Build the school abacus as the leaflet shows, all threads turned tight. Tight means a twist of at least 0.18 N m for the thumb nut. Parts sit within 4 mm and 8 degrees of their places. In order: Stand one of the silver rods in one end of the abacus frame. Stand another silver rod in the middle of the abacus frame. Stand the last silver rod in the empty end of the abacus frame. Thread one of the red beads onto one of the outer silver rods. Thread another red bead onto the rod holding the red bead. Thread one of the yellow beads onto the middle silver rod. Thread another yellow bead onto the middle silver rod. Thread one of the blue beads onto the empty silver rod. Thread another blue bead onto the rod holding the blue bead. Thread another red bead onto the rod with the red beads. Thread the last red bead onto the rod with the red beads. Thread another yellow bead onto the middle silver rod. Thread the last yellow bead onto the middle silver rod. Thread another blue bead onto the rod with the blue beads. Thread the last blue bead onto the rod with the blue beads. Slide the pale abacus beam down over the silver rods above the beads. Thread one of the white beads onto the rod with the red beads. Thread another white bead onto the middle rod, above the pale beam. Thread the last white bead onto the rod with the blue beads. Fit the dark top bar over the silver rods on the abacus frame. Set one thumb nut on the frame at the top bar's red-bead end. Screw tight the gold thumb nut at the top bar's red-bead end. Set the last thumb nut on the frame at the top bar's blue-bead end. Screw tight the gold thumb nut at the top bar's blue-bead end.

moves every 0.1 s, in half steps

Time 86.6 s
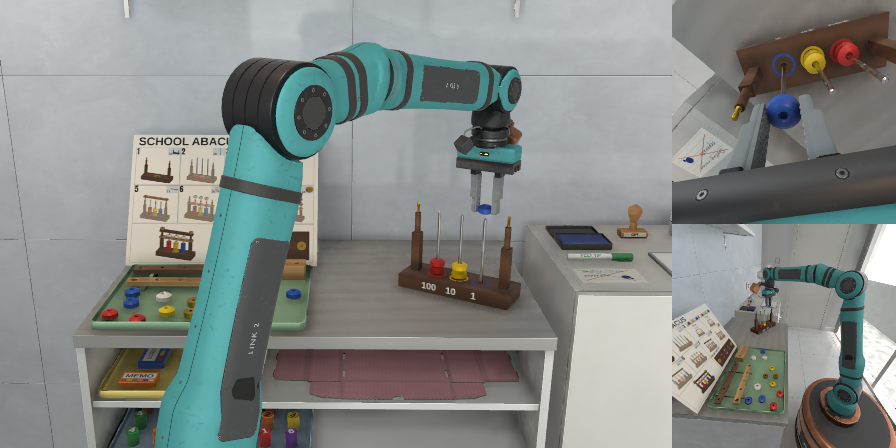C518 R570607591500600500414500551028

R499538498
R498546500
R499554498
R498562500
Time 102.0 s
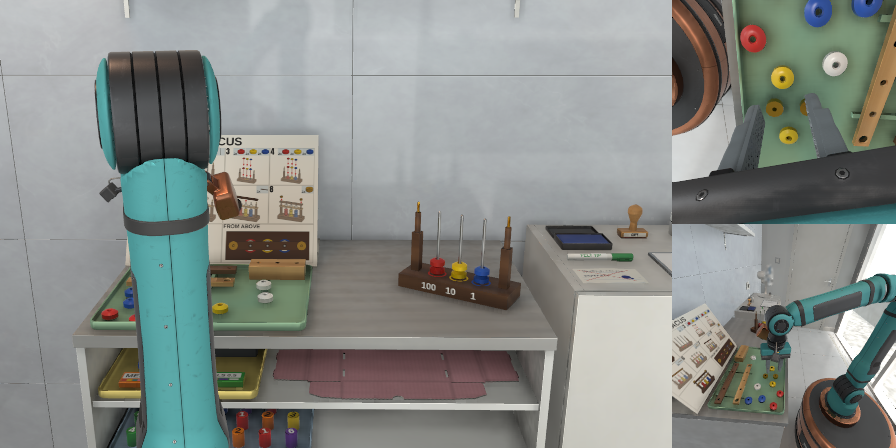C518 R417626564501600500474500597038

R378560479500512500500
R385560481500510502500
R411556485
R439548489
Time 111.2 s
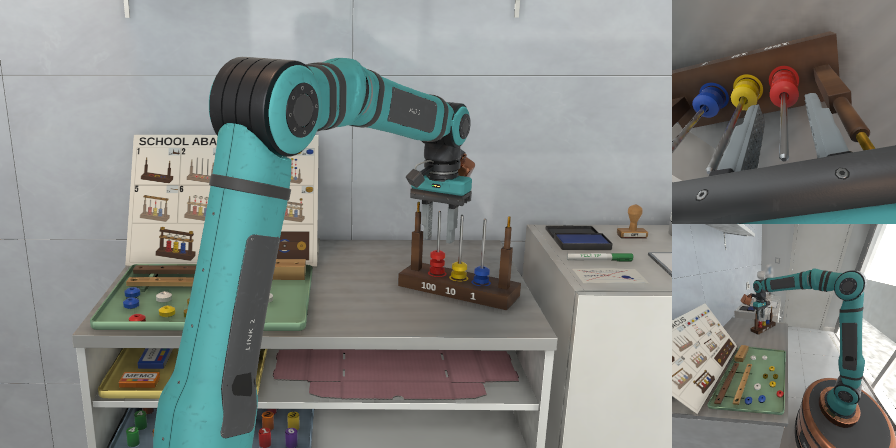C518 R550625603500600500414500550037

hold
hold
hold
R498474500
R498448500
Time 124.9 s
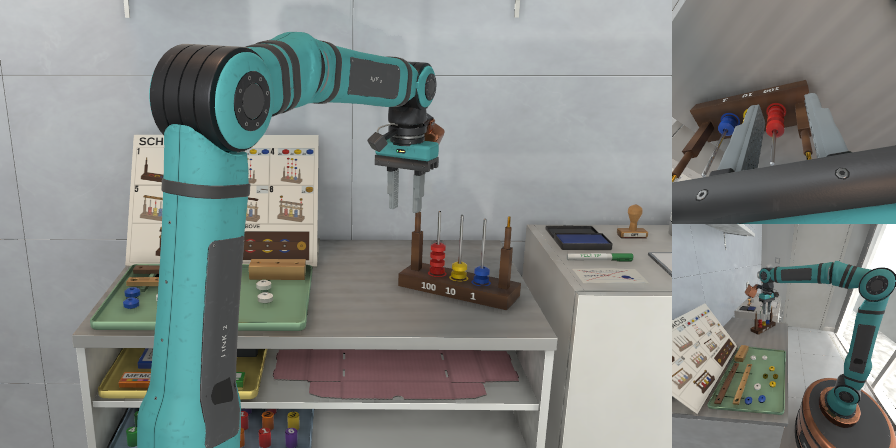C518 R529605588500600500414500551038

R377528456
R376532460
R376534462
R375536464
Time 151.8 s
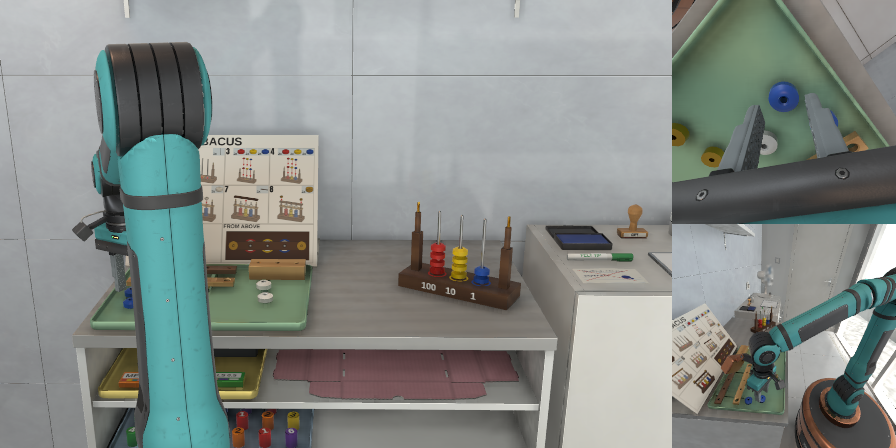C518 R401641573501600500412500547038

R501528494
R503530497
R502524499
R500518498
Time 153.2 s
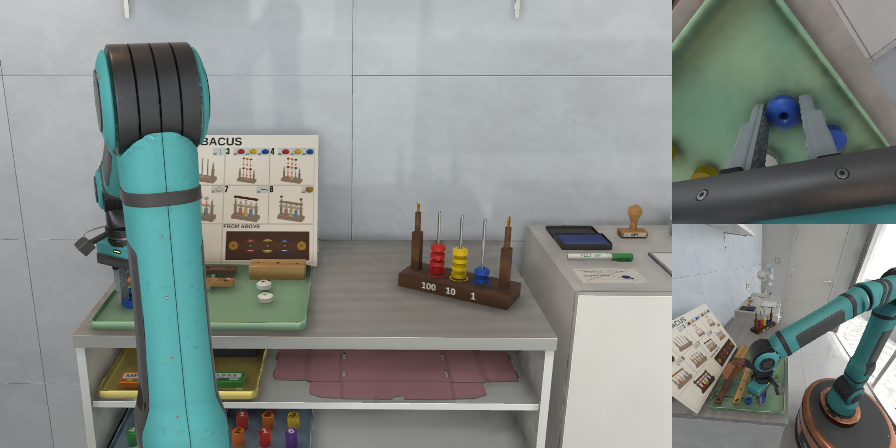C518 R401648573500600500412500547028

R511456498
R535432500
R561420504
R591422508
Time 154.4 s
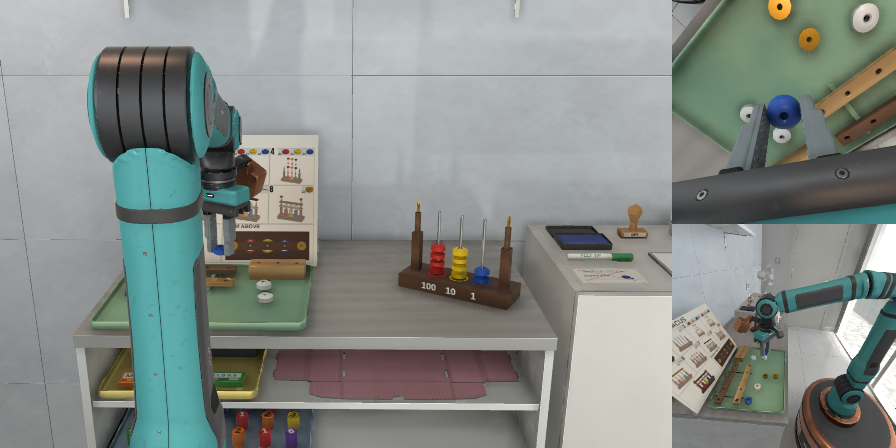C518 R447622578499600500412499548028

R635468512
R635470512500502498500
R635470512
R635472512
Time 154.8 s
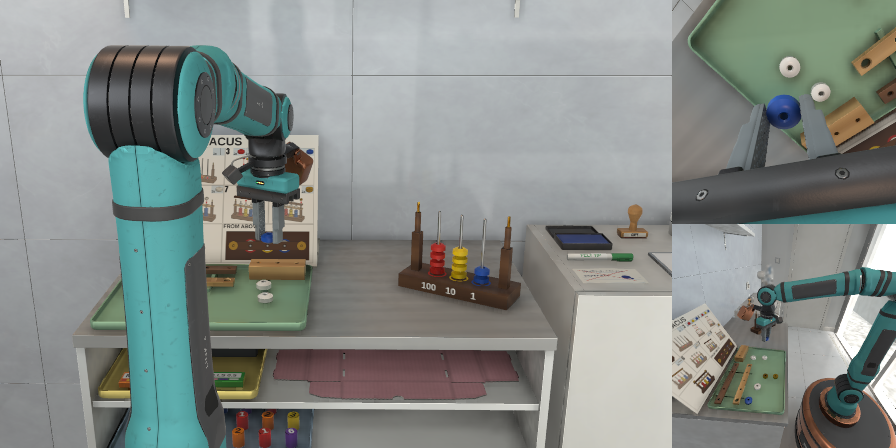C518 R470617580499600500413499548028

R635472512
R635472512
R635474512500502498500
R635474512
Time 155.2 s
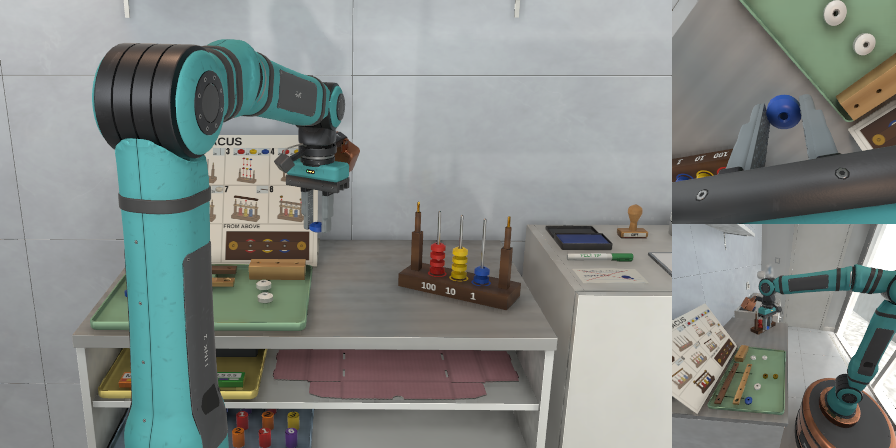C518 R493612582499600500413499549028

R635474512
R635476512
R635476512
R635476512
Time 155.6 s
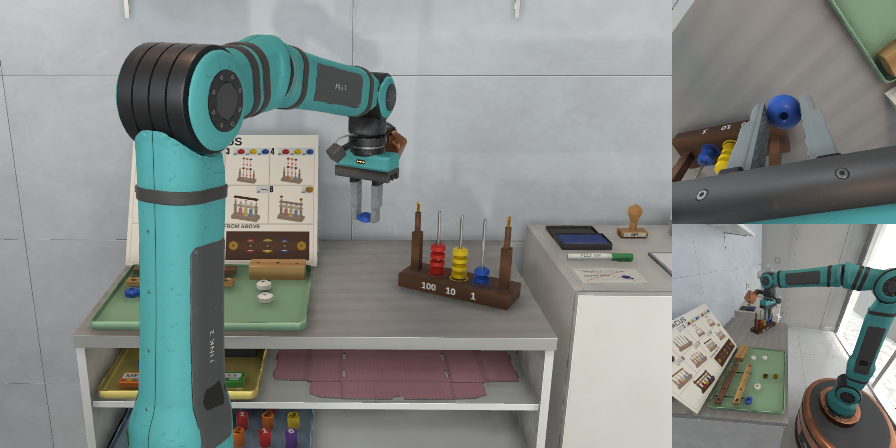C518 R516608585499600500413499549028

R635474512499502498500
R635474512
R633474513
R633474513
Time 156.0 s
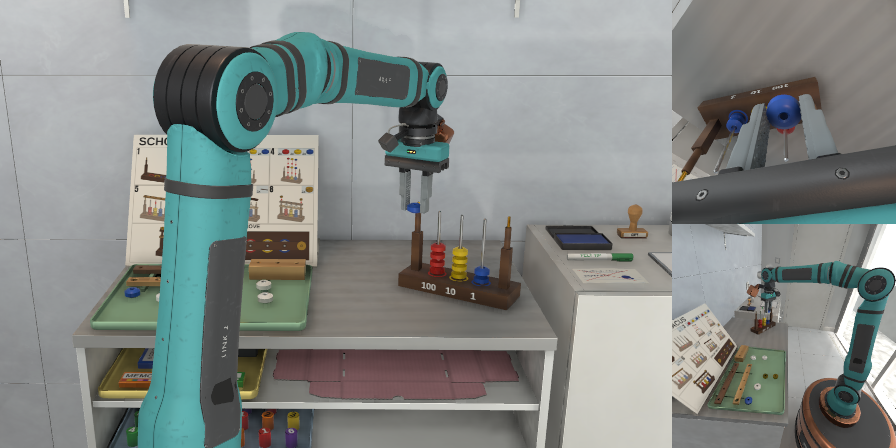C518 R539604587500600500414500550028

R631474513
R629476511
R621478511
R599484507
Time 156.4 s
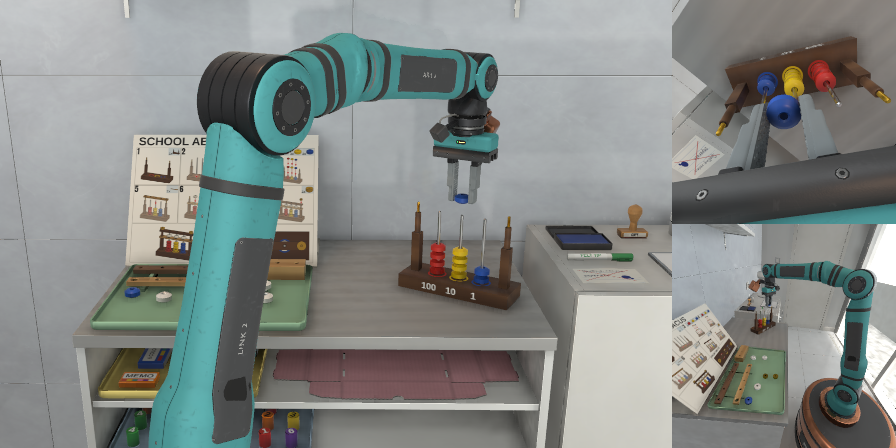C518 R561600590500600500414500550028

R570490507
R536494503
R515496499
hold
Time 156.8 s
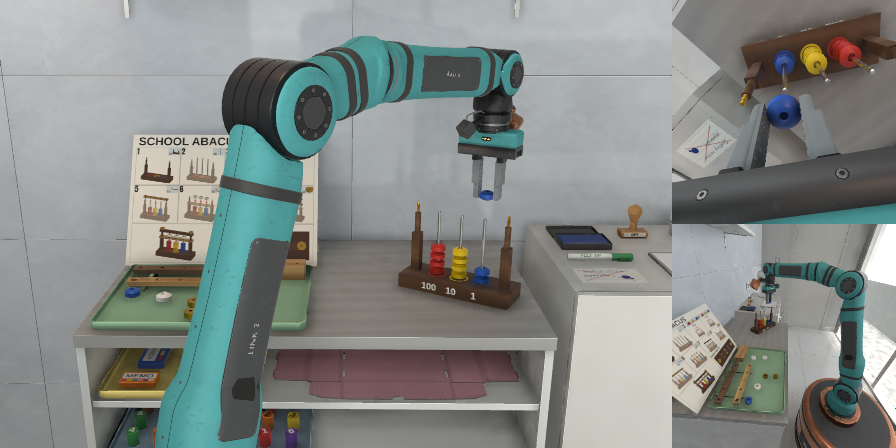C518 R571599591500600500413500550028

hold
hold
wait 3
R494498499
hold
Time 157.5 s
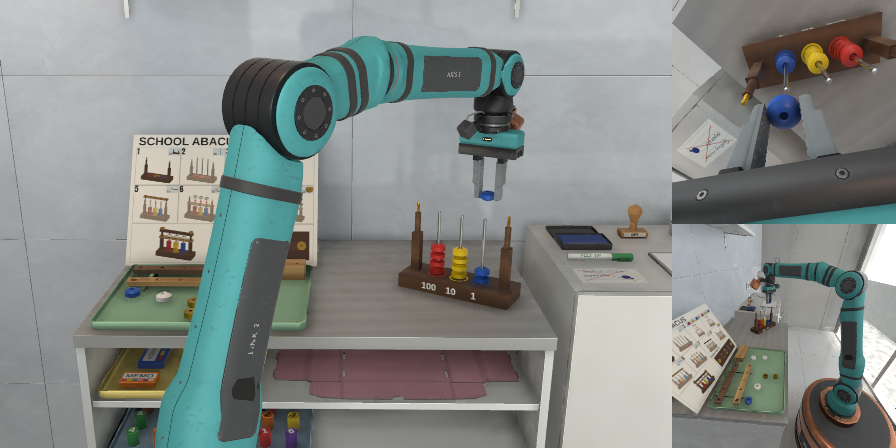C518 R571599590500600500414500550028

R494496499
R496496499
hold
hold
R496516499
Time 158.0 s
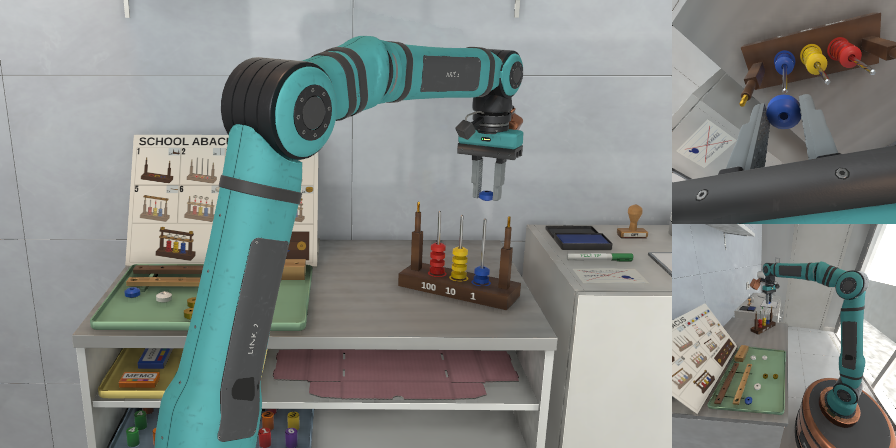C518 R570599591500600500413500550028

R496534499
R496546499
R498546500
R498542500
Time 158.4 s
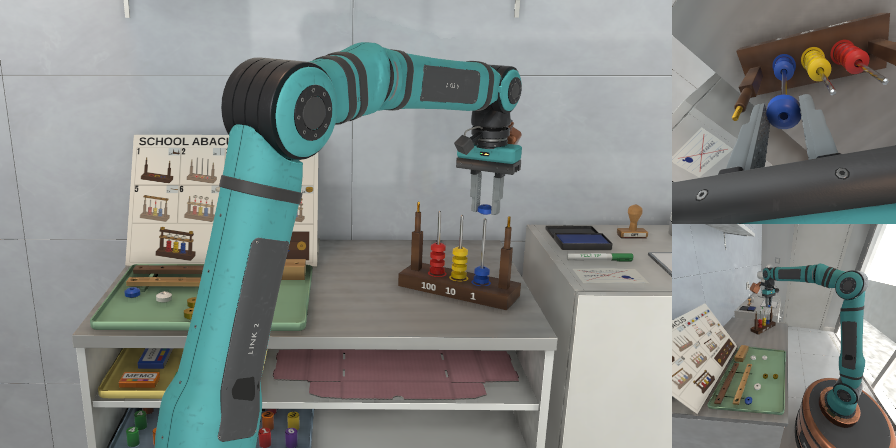C518 R570607591500600500414500550028

R498538500
R498546500
R496554499
R496562499
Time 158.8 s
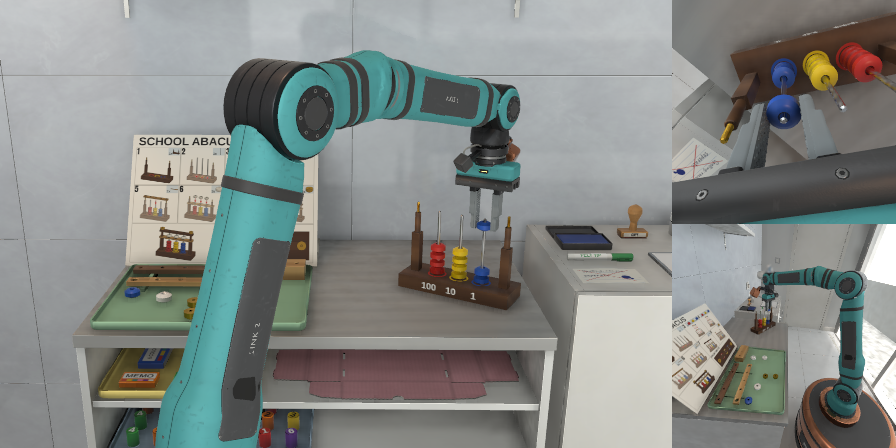C518 R570616591500600499414500550028

R497562497
R499552498
R499536498502502500510
R498520500502502500509
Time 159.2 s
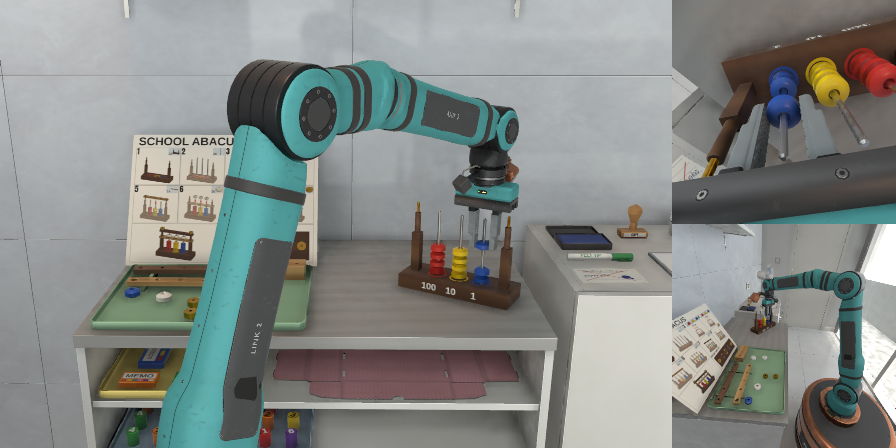C518 R570625591500600500414500551038

R498506500
hold
hold
hold
R499474498
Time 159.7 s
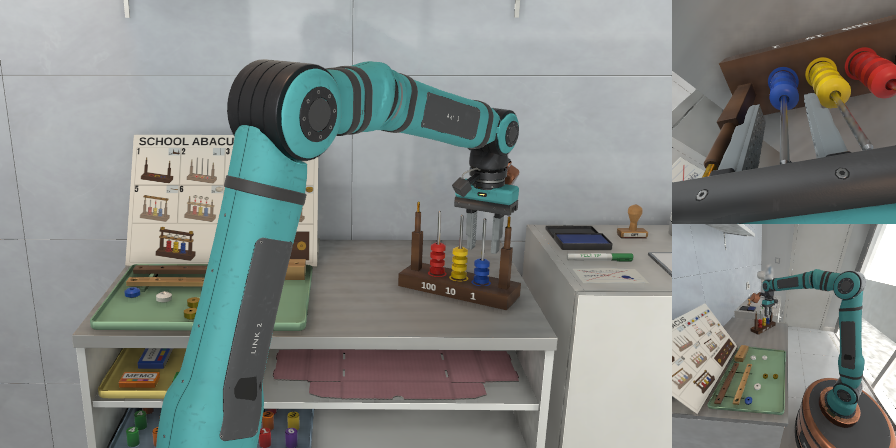C518 R570625591500600500414500551037

R499446498
R498410500
R496384499
R494372499
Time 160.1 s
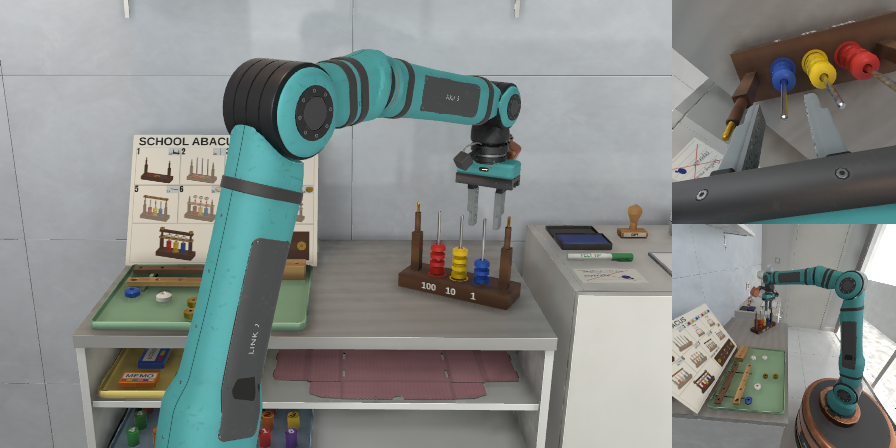C518 R570610591500600500414500551037

R488374499
R472398497
R451430498498498500500
R418466497
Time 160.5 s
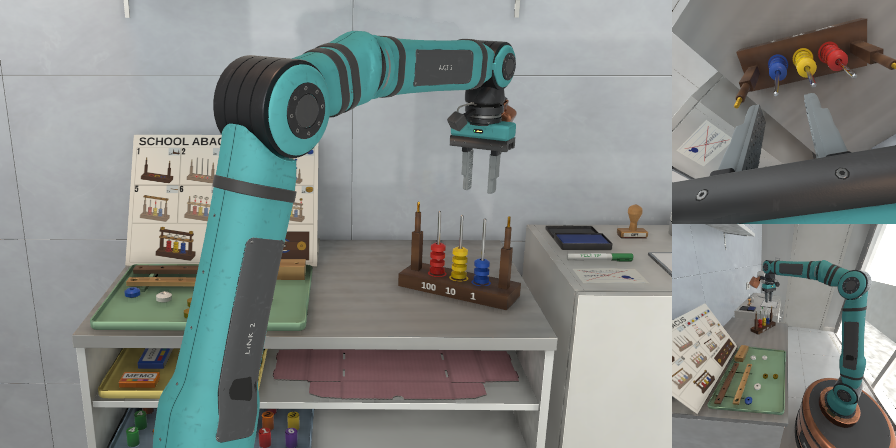C518 R565595591500600500414500551037

R390492496
R369510495
R361518495
R361524495
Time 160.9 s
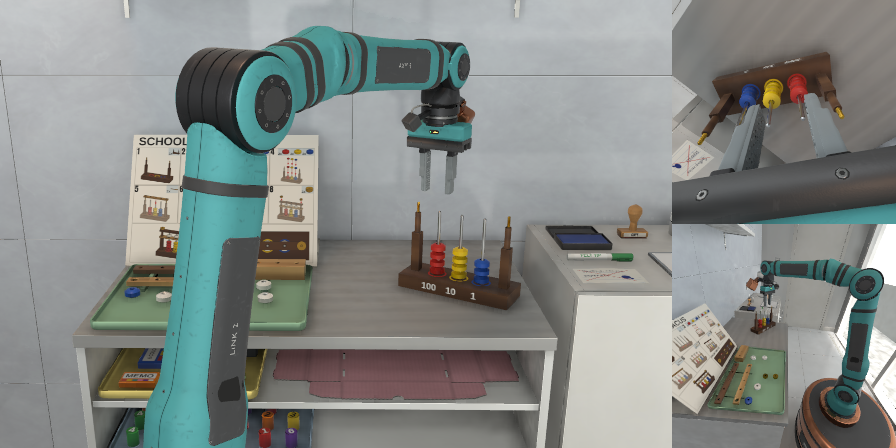C518 R544596590500600500414501550037

R361526495
R359528495
R359528495
R359528495
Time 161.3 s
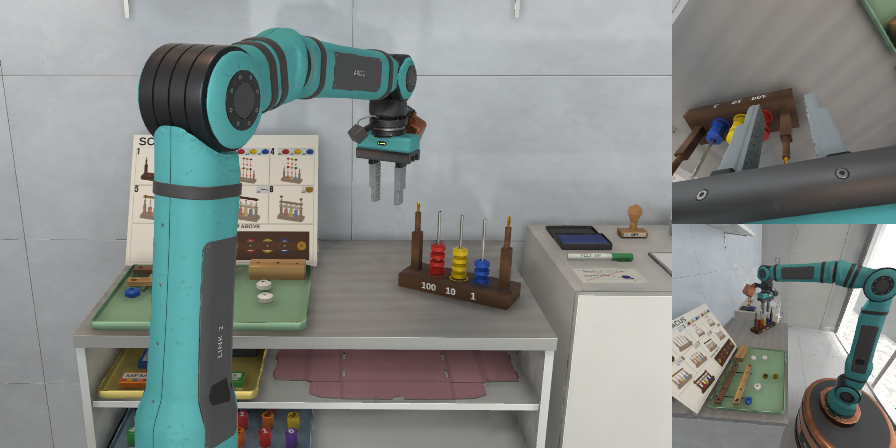C518 R520602589501600499414501550037

R361528495
R361530495502498500500
R361530495
R362530493
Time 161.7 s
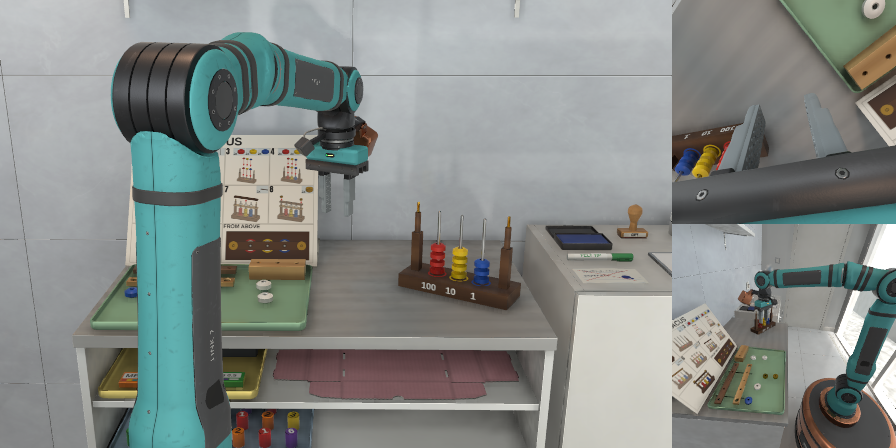C518 R496607589501600500413501549037

R364532494
R363534496
R363534496500500502500
R363534496
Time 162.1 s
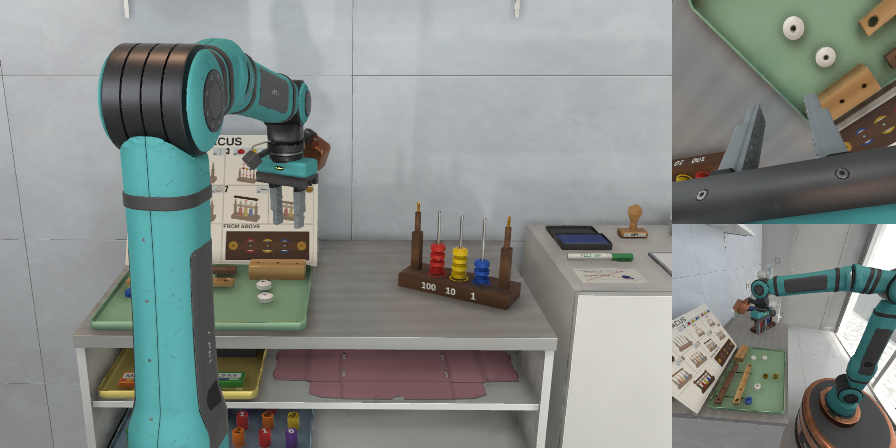C518 R473613588501600500413501549037

R364536494
R365538496
R365540496
R365540496
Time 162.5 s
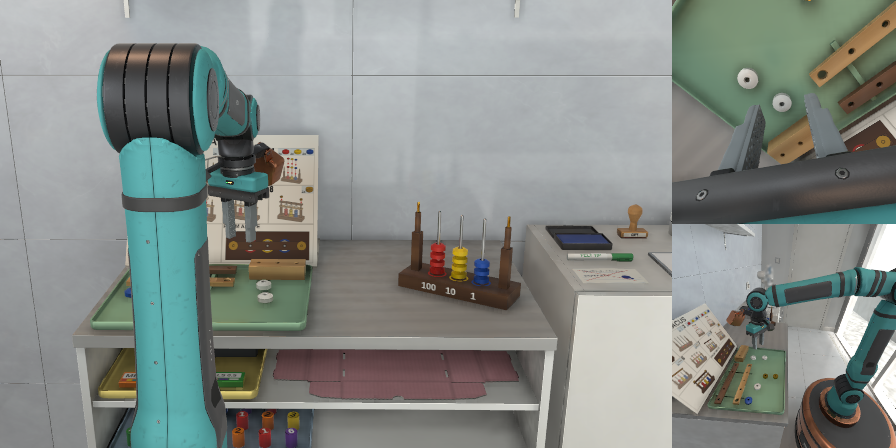C518 R450620587501600500413501549037

R366542494501498502500
R365542496
R367544497
R367548497
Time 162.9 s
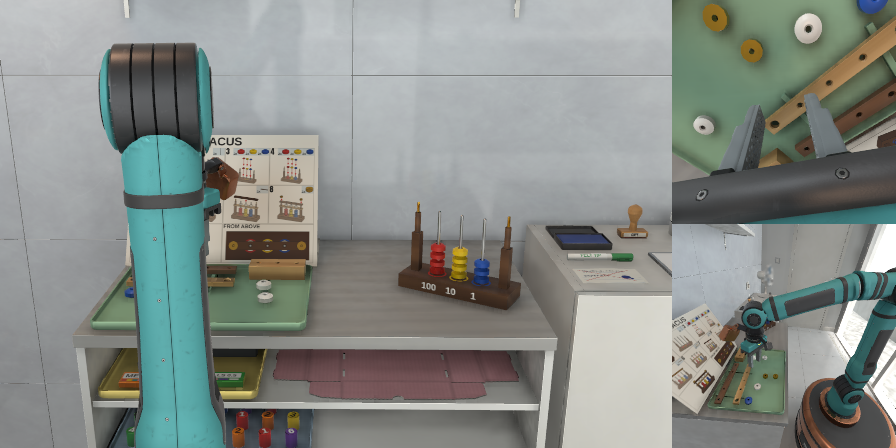C518 R427628587501600500413501548037

R369550495
R371550496500500502500
R377550497
R400546498
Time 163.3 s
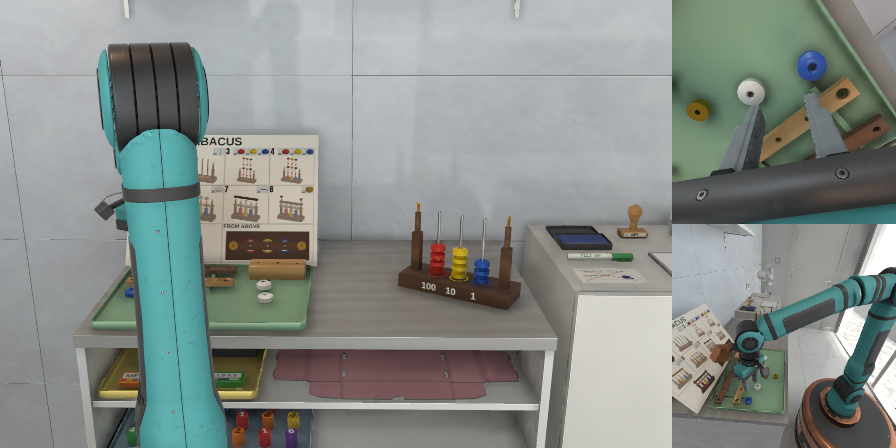C518 R405637586501600500412501548037

R426538499
R459524498
hold
R494500499
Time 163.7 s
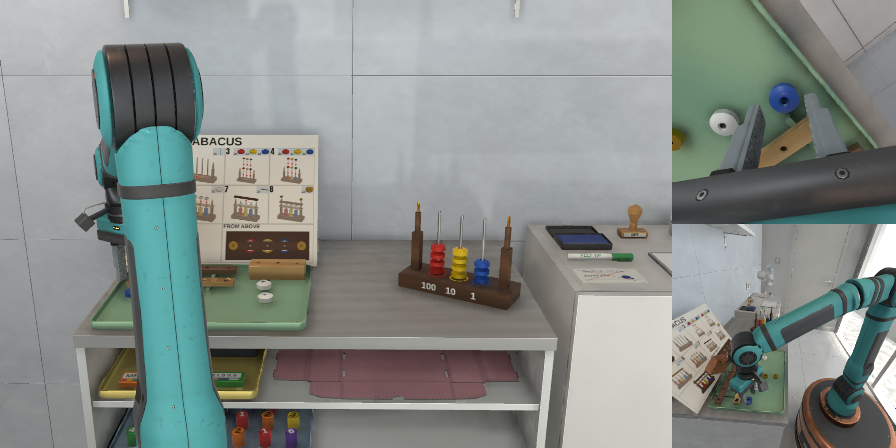C518 R398641586500600500413500548037

hold
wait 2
R502498499
hold
R504498499
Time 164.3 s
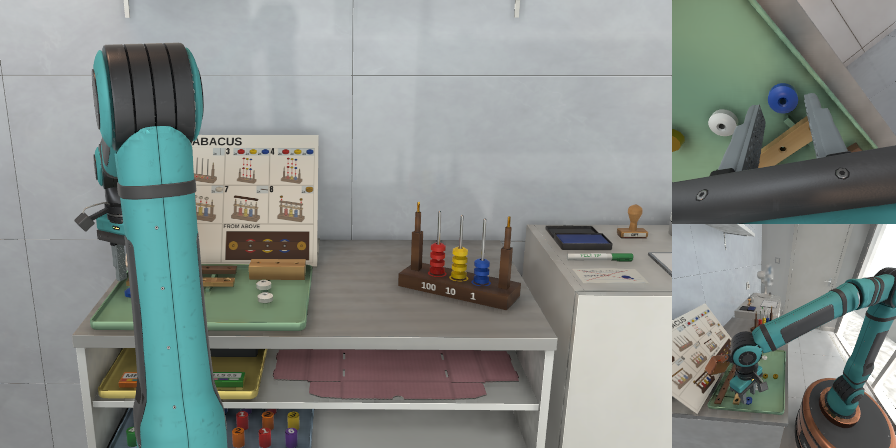C518 R398641586500600500413500548037

R506498499
hold
hold
hold
R501498496
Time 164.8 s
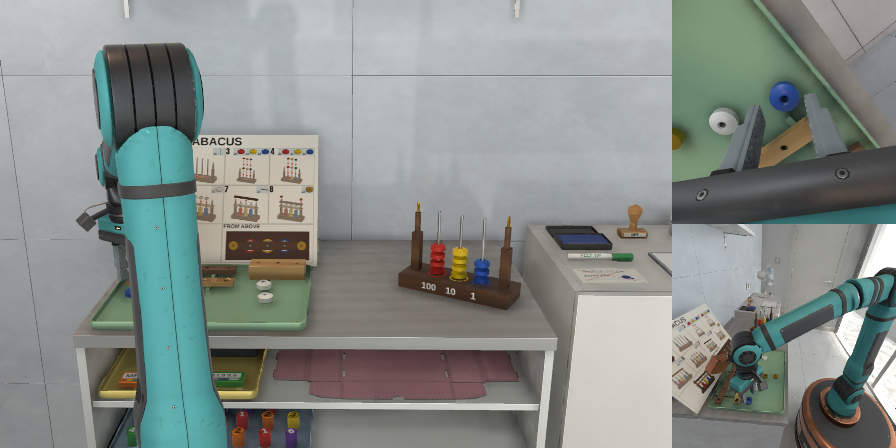C518 R398641586500600500413500548037

R501508496
R501518496
R501528496
R501530496
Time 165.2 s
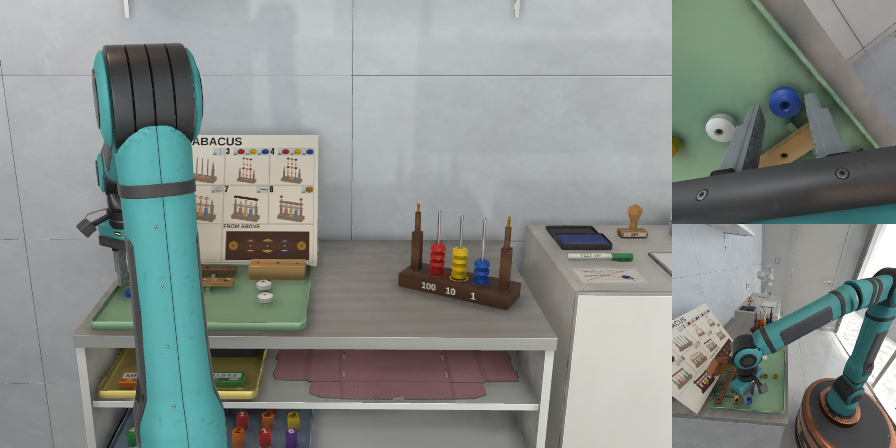C518 R398645586500600500413500548037

R501526496
R500518498
hold
hold
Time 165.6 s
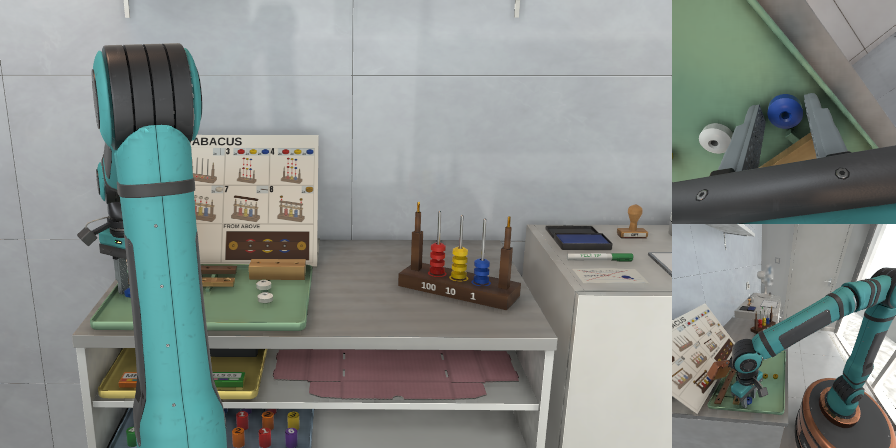C518 R398648586500600500413500548037

hold
R502498499500500500462
hold
hold
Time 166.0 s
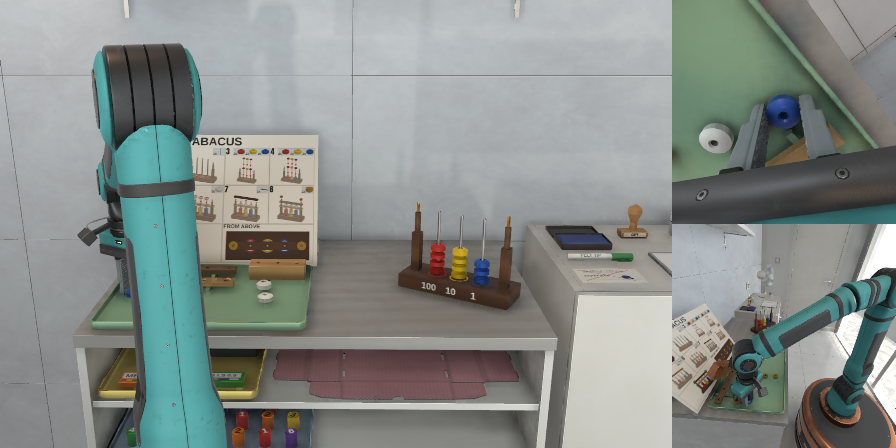C518 R398648586500600500413500548028

R500498498
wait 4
R499498498
hold
hold
hold
R500476498
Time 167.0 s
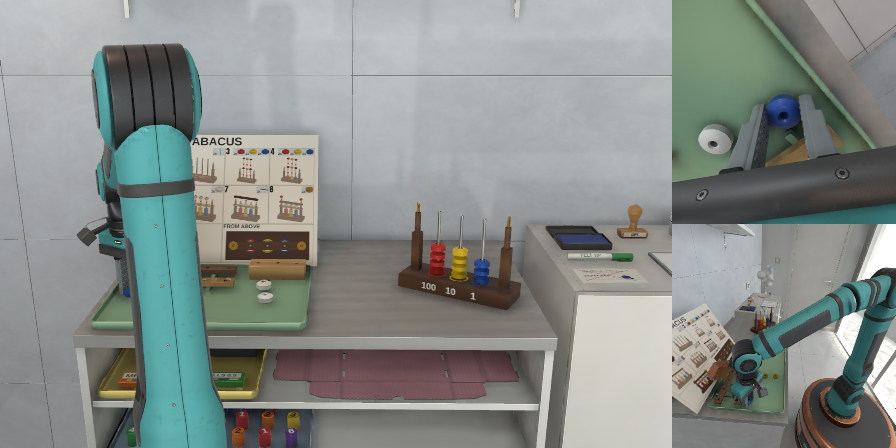C518 R398648586500600500413500548028

R505450497
R517422498
R533410498
R566416499
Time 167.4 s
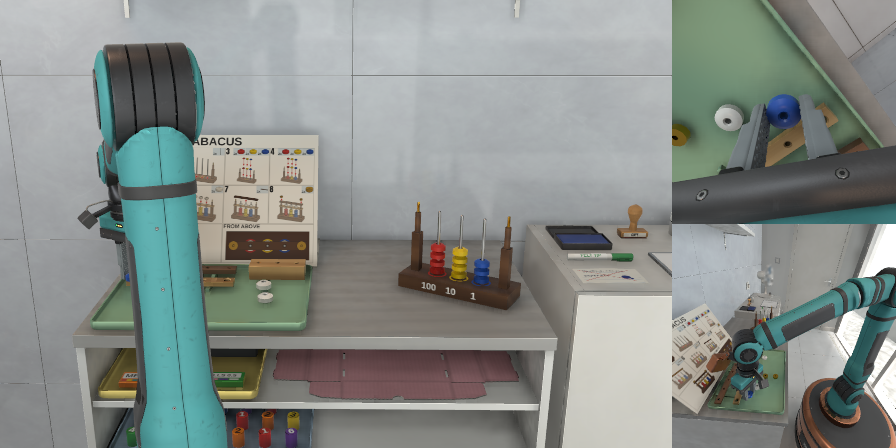C518 R400638586500600500412500548028

R595426500
R619440502
R631450501
R635458502
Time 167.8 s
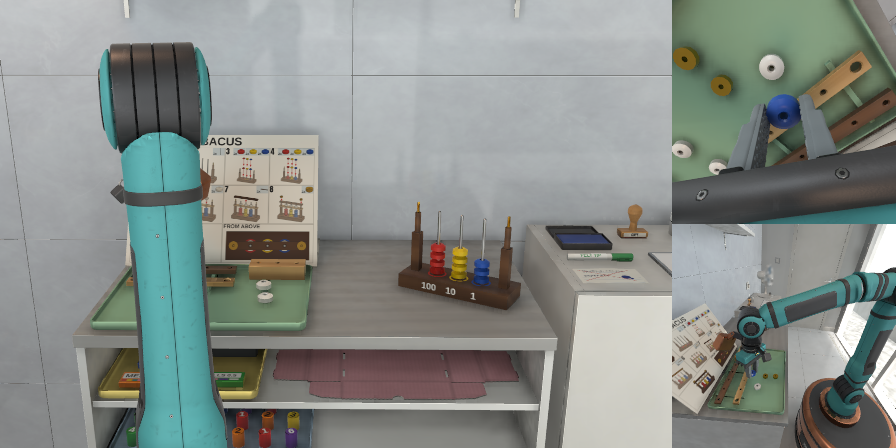C518 R418627586499600500413499549028

R638464500
R640466501
R640468501
R642470501500502498500
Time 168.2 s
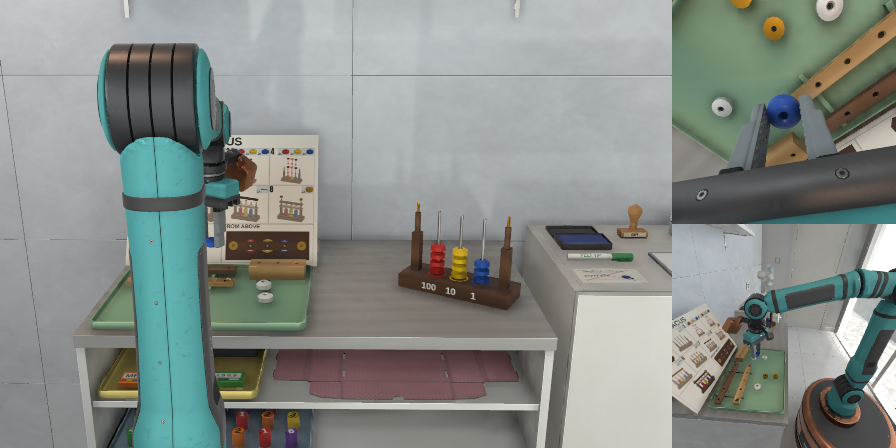C518 R441621587499600500413499548028

R641472503
R641472503
R639472503
R640472501
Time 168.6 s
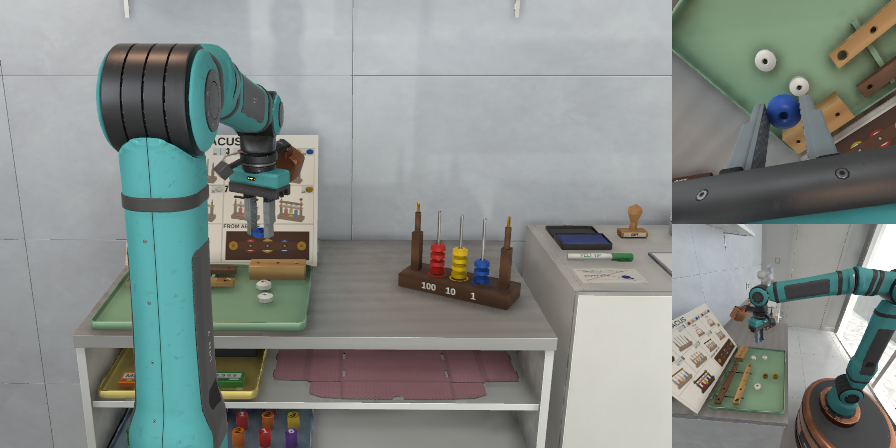C518 R465617588499600500413499549028

R642474501
R642474501
R641474503
R639474503
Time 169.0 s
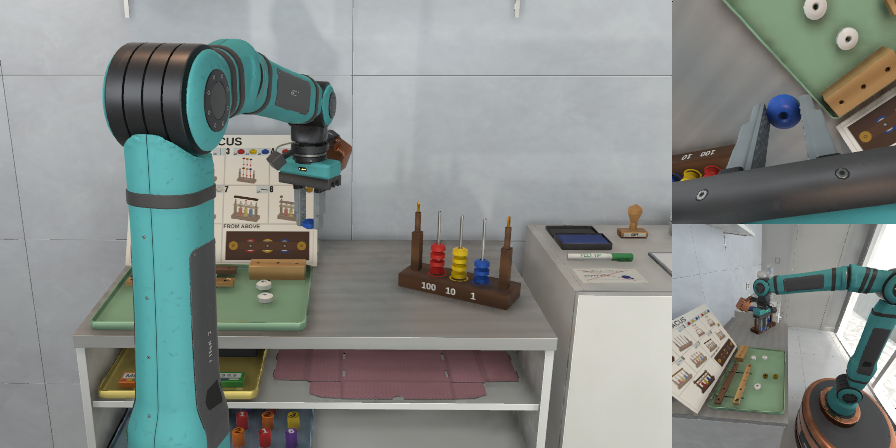C518 R489612588499600500413499549028

R641474503
R642474501500502498500
R642474501
R639474503
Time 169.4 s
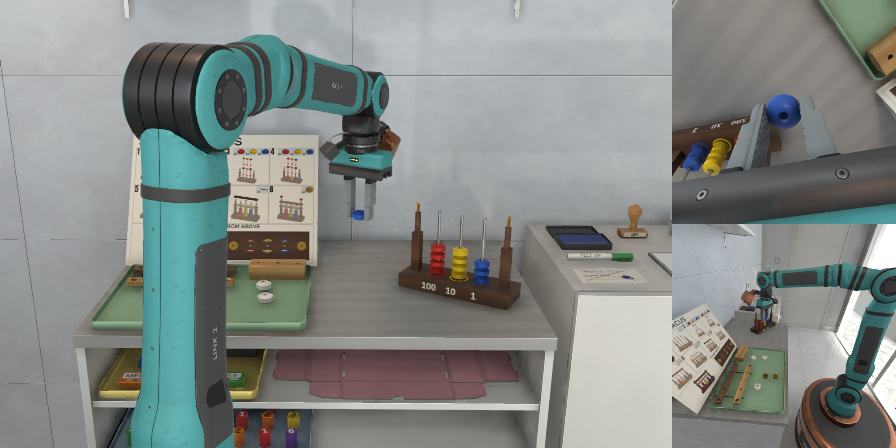C518 R513608589499600500413499550028

R639474503
R639474503
R639474503
R639474503
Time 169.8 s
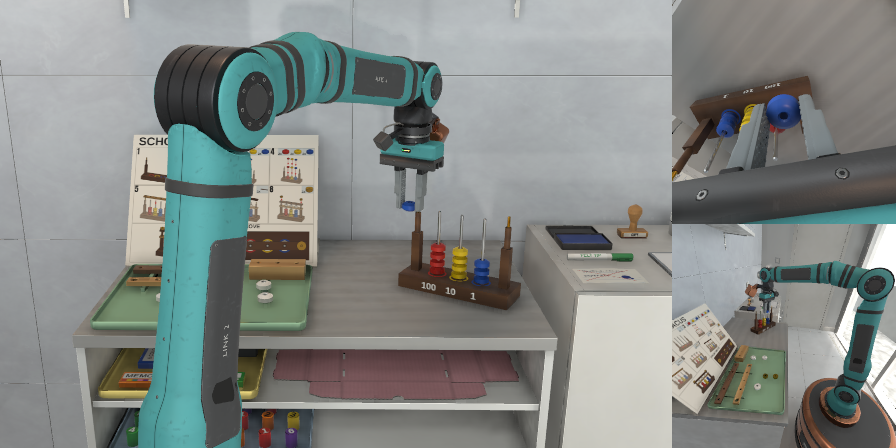C518 R537604590499600500413499550028

R637474502
R635476502
R628478500
R605486501
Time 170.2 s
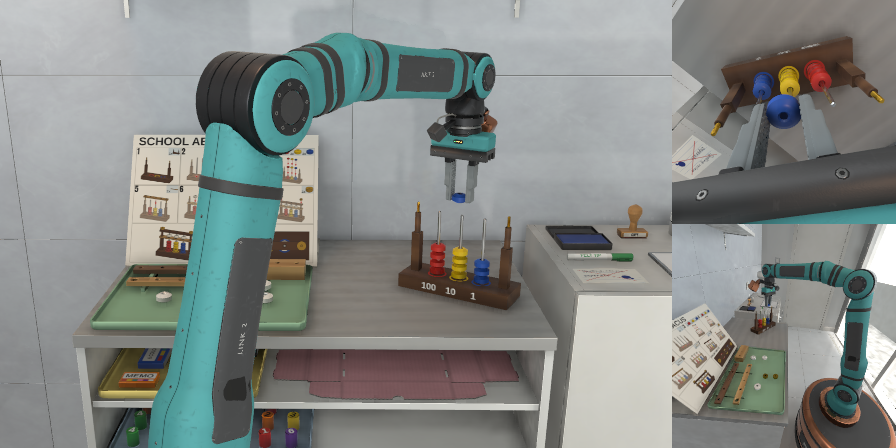C518 R560600590499600500414499550028

R576492500
R541496500
hold
hold
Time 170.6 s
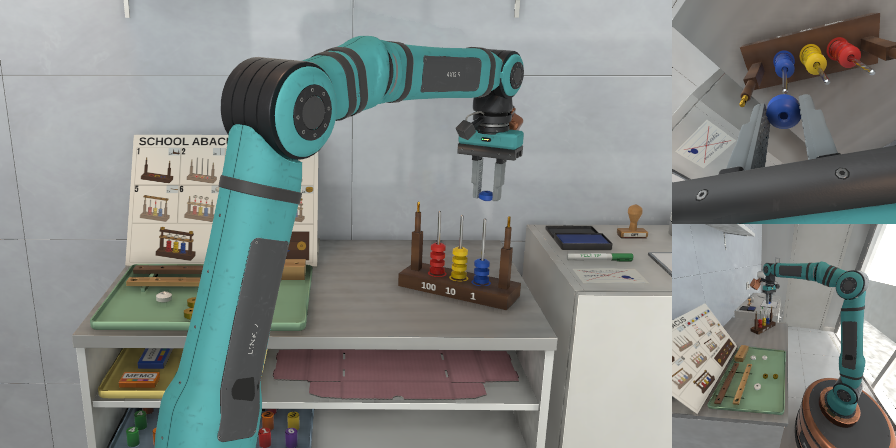C518 R570599590500600500413500550028

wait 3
R496498499
hold
R496496501
R496496499
hold
hold
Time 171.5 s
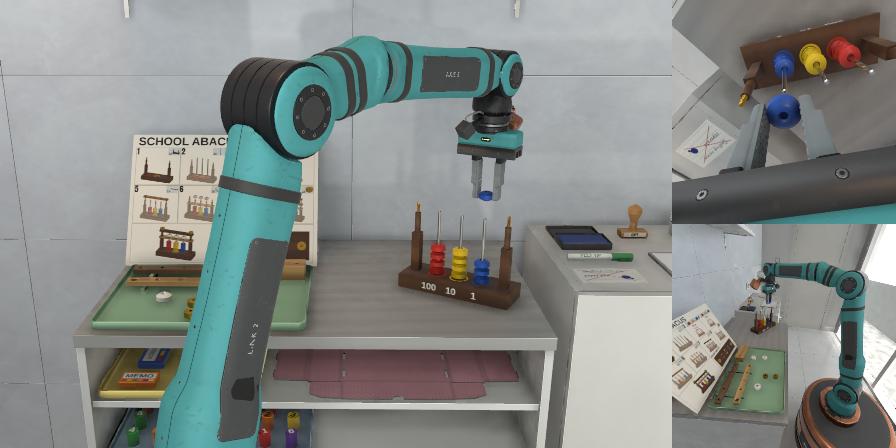C518 R570599591500600500413500550028

R496516499
R496534501
R498546501
R498546501
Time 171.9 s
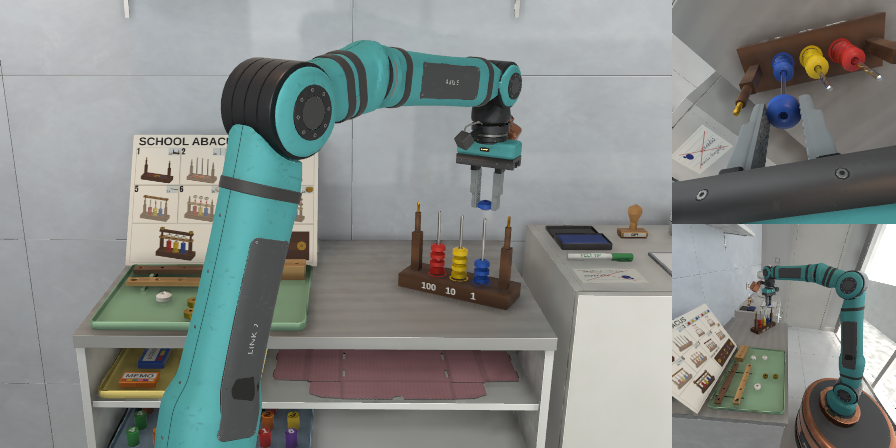C518 R570605591500600500413500550028

R498542500
R498540500
R497546497
R499554498
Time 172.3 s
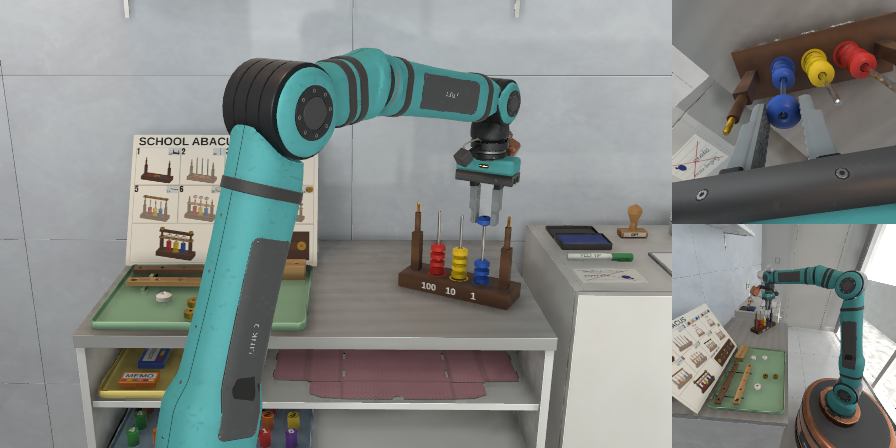C518 R570613591500600500413500550028

R497562497
R498562500
R496552499
R498536500500502500510
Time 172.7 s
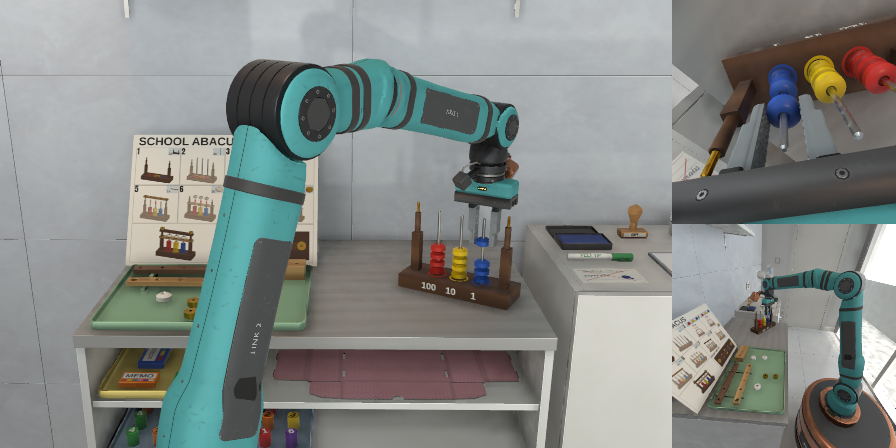C518 R570624591500600500413500550028

R499518498
R499506498
hold
hold
hold
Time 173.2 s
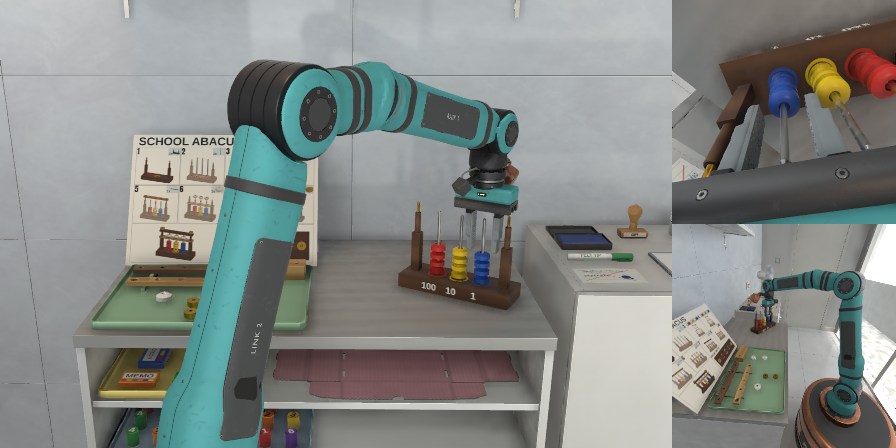C518 R570625591500600500414500551038

R498474500
R498446500
R498408500
R496384499
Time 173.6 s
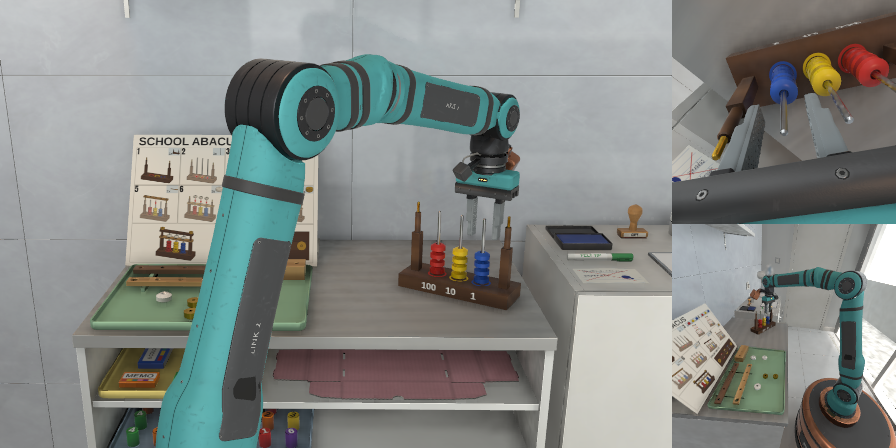C518 R570616591500600500414500551038

R494374499500502500500
R488382499500504500500
R471414499
R450450502500506500500
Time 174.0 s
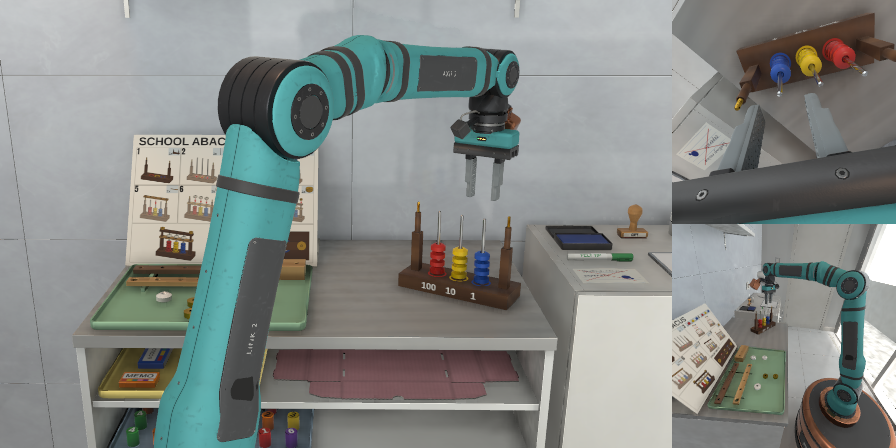C518 R567598591500600500415500552038

R417488503500508500500
R392512505500510500500
R374528502500512500500
R366536503500514500500
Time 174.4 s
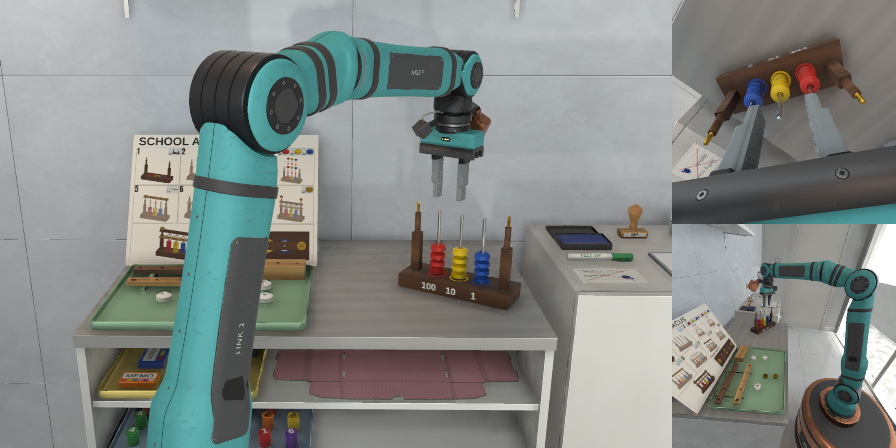C518 R550600592500600500418500558038

R361538504500516500500
R361536504500518500500
R361536506500520500500
R361534504500520500500
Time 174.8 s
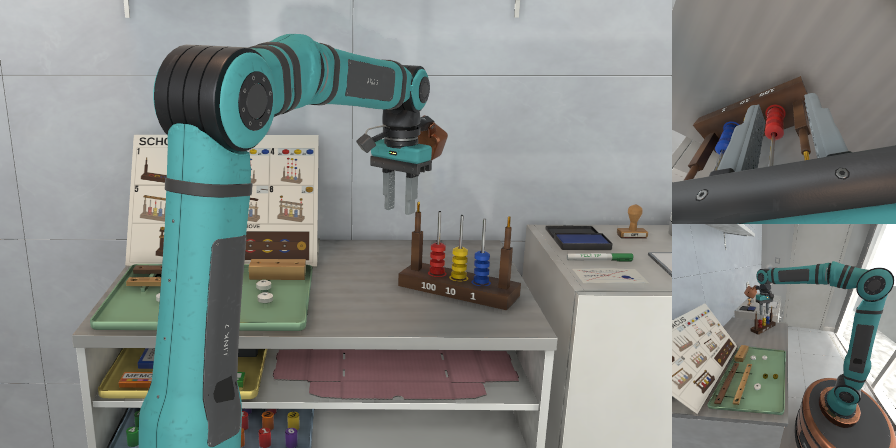C518 R526607593501600500425501566038

R361534504502520500500
R361532504502522500500
R361532504501524502500
R361532504500526502500
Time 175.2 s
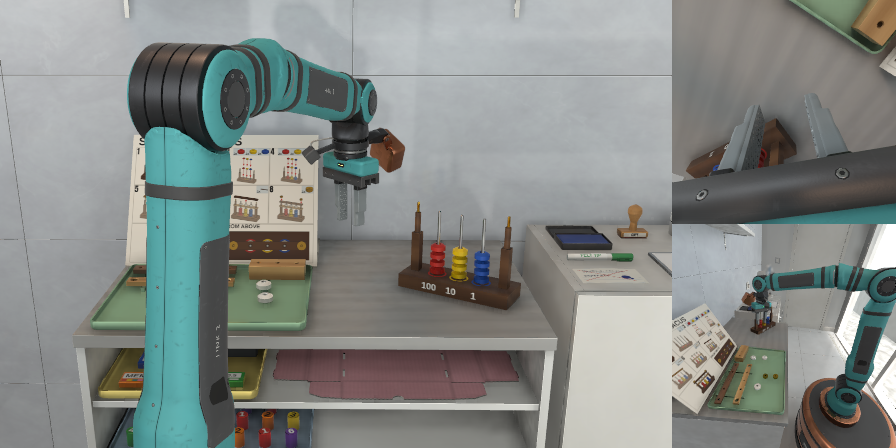C518 R503613593501600500435500576038

R361534504500526502500
R361532504500528500500
R361534504500530500500
R363534504500532500500
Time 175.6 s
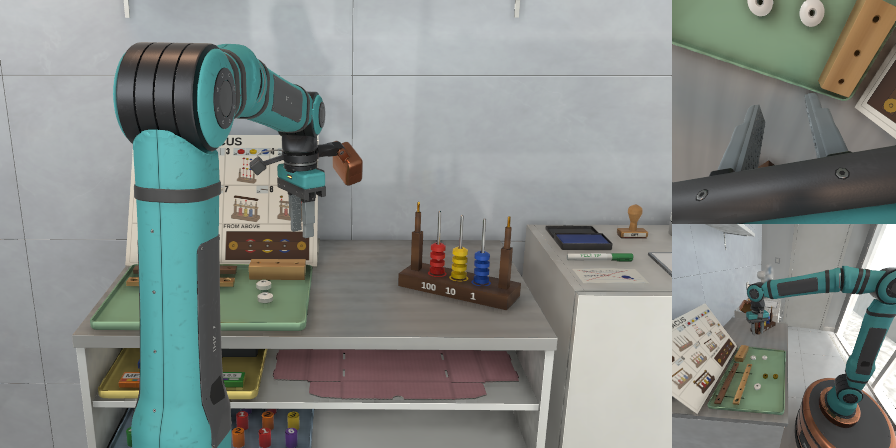C518 R479619594501600500448501586038

R363534504501534502500
R363534504501536502500
R363534504501540502500
R363536504500542502500
